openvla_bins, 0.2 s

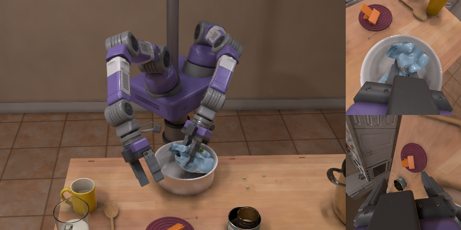R -66 196 1520, 43 90 -2, -46 24 85, 94. L 41 147 1736, -44 90 2, -69 -36 62, 23. Camera 1159, 0 -84 -54

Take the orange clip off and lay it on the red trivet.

128 128 128 128 128 128 255 128 136 132 130 129 127 162
